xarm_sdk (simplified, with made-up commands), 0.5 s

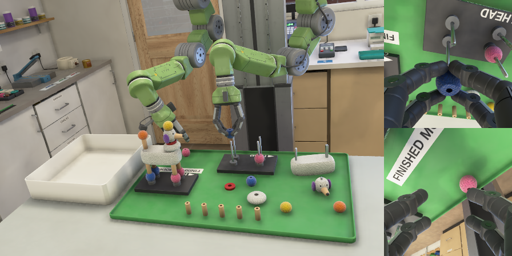R 378 -221 100, -26 29 -92, -75 -66 0, 43, tips 19 -30 146, 18 29 147, -18 30 147, -18 -29 146. L 410 -23 145, 26 4 -97, -16 99 0, 0, tips 20 8 145, 18 -8 145, -18 -9 145, -18 11 146. Base. Camera 1462 265 647, -85 -34 -40, -31 94 -15
right.set_servo_cartesian([377.8, -221.0, 100.2, 179.8, 23.1, -49.0])
right.set_gripper_position(290)
right.move_thumb(18.8, -29.8, 146.3)
right.move_index(18.4, 29.1, 146.9)
right.move_middle(-18.4, 29.5, 147.0)
right.move_ring(-18.4, -29.4, 146.4)
left.set_servo_cartesian([409.5, -23.4, 145.4, -180.0, 15.1, -170.5])
left.set_gripper_position(0)
left.move_thumb(19.6, 7.6, 144.8)
left.move_index(18.4, -8.0, 145.2)
left.move_middle(-18.4, -9.5, 145.1)
left.move_ring(-18.4, 11.2, 145.9)
base.move(0.0, 0.0, 0.0)

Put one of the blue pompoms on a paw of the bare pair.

right.set_servo_cartesian([345.1, -226.2, 91.8, 179.9, 26.9, -27.6])
right.set_gripper_position(295)
right.move_thumb(18.8, -29.9, 146.2)
right.move_index(18.4, 30.0, 146.8)
right.move_middle(-18.4, 29.6, 146.9)
right.move_ring(-18.4, -29.5, 146.4)
left.set_servo_cartesian([409.6, -23.2, 145.4, -180.0, 15.1, -170.5])
left.move_thumb(18.5, -1.8, 140.3)
left.move_index(18.4, 9.1, 136.5)
left.move_middle(-18.4, 6.4, 137.5)
left.move_ring(-18.4, -7.5, 137.1)
base.move(0.2, -0.1, 0.0)
